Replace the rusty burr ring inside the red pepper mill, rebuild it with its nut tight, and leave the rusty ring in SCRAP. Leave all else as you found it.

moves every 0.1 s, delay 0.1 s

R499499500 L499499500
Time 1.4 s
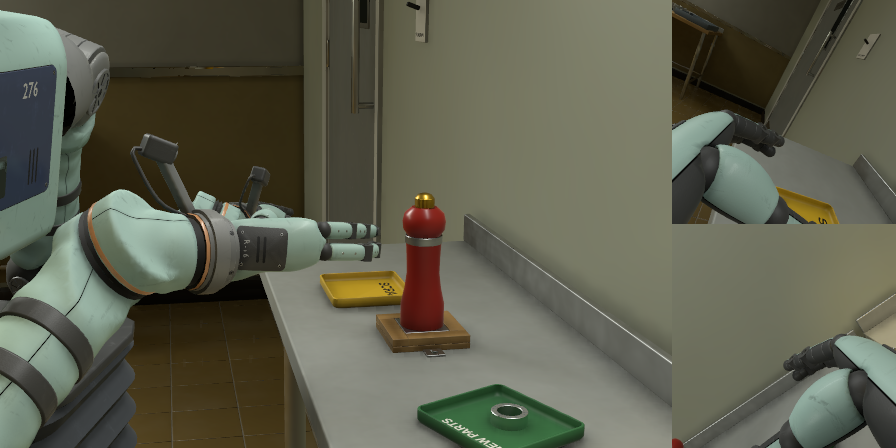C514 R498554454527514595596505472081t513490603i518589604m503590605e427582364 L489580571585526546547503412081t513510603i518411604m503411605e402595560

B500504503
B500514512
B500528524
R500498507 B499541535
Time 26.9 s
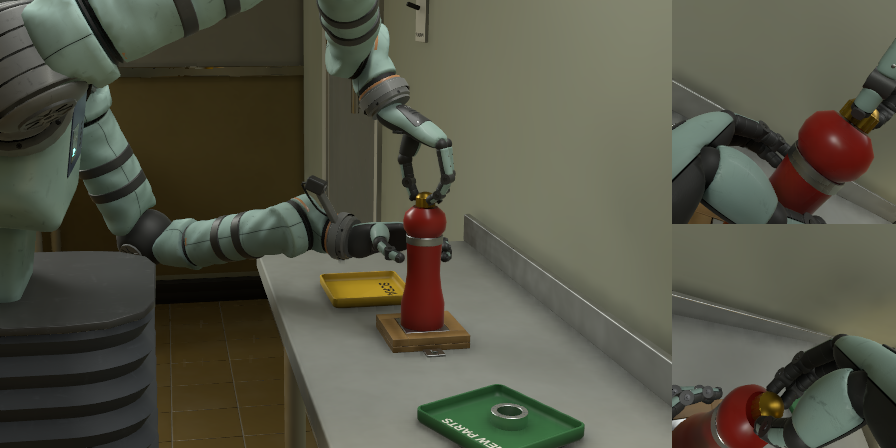C514 R529564545500600500586500449017t513524604i520555605m505553605e494489490 L529584546543512410410500457054t513494604i520428606m505427605e426595611

R499498499501449500500
R499498499500448500500
R499498499500448500500
R499498499501449500500
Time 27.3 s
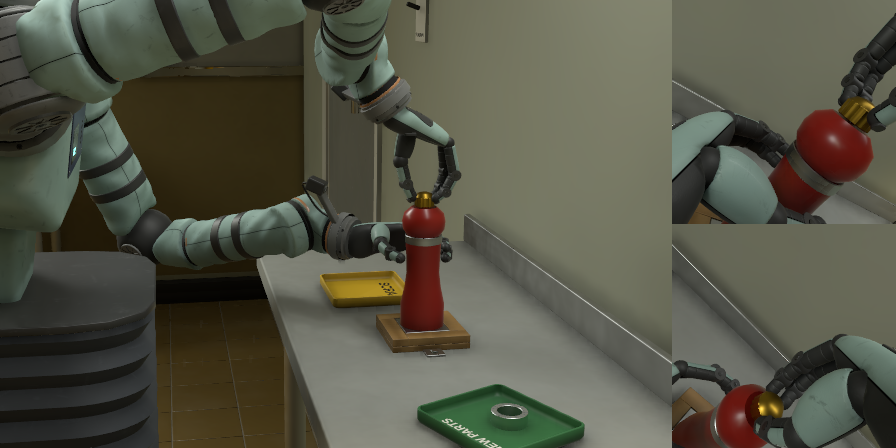C514 R529564545500600499597500524017t513524604i520554605m505553605e499497468 L529585546543512410410500457054t513494604i520428606m505427605e426595611

R499498499501449501500
R499498500501448501500
R500498500501448500500
R500498500501449500500
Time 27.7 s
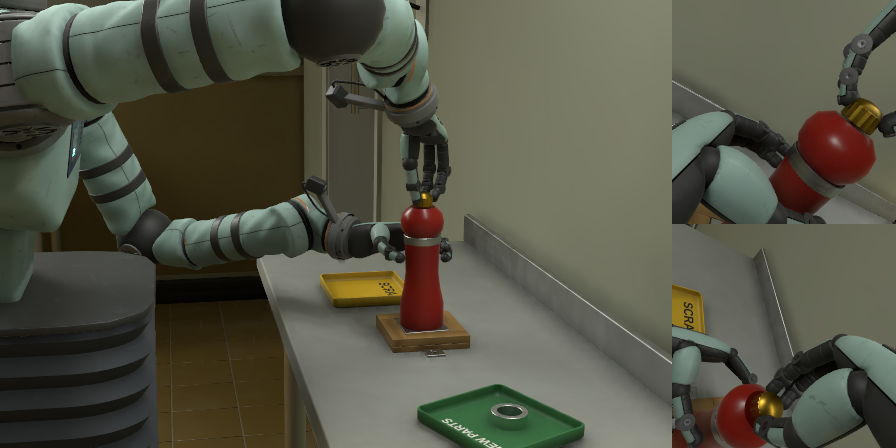C514 R529564544500600499551501586017t514524604i520554605m505552605e500508454 L529584546543512410410500457054t513494604i520428606m505427605e426595611

R499498500500449501500
R499498501500448501500
R499498501501448500500
R498498501501448500500
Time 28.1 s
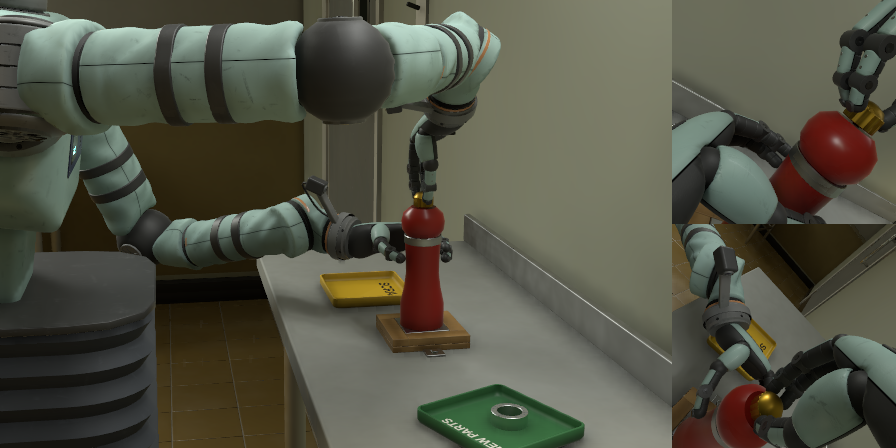C514 R529564544500600499476501597017t514524604i520554605m505552605e502521459 L529585546543512410410500457054t513494604i520428606m505427605e426595611

R497498501500448500500e502515556
R498498500500460499500e499514548
R498498500499481499500
hold
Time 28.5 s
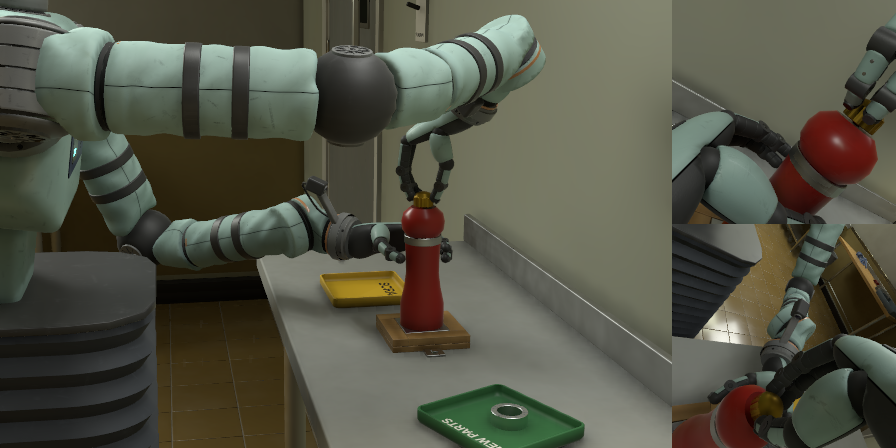C514 R529564545499600501418499557017t514524604i520554605m505552605e503527478 L529585546543512410410500457054t513494604i520428606m505427605e426595611

hold
Rt499510497i499494498m500496498
R499498499
Rm500496499
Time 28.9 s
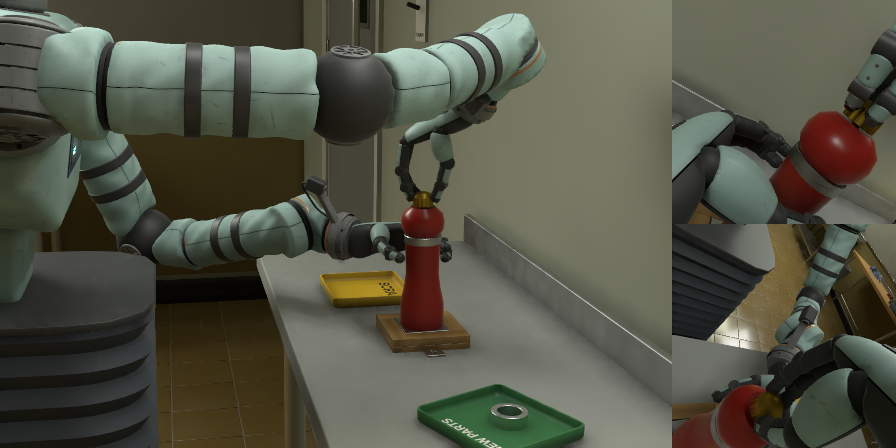C514 R529564544500600500415500553017t513524604i520554605m505552605e503527480 L529584546543512410410500457054t513494604i520428606m505427605e426595611

R499498499500501500500t500505499i499497499m500498499
R498498499500503500500t501500500i500501500m500499500
R498498499500513500500t501499500i500501500m500501500
R498499499500526500500t500499500i500502500m500501500
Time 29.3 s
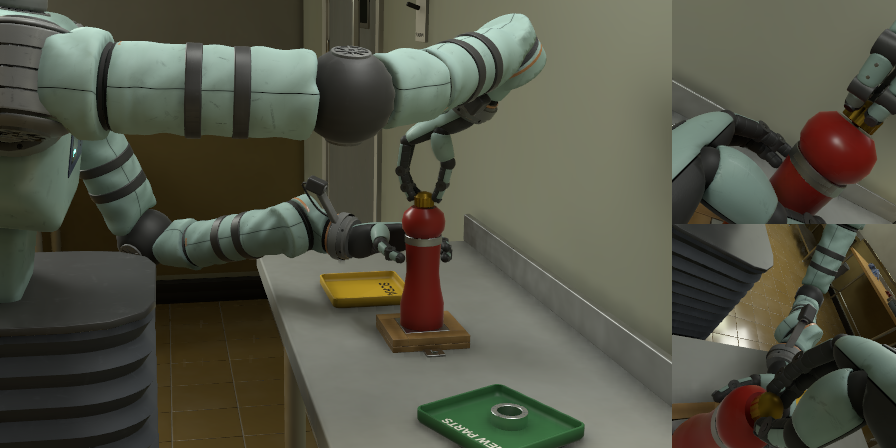C514 R529564545500600500417500555019t513523604i520555605m505553605e503527480 L529585546543512410410500457054t513494604i520428606m505427605e426595611

R499499498500538500500t500499500i500502500m500502500
R499498498500547500500t500497500i500504500m500503499
R499498499501552499500m500503499
R499499499501553499500t501499500
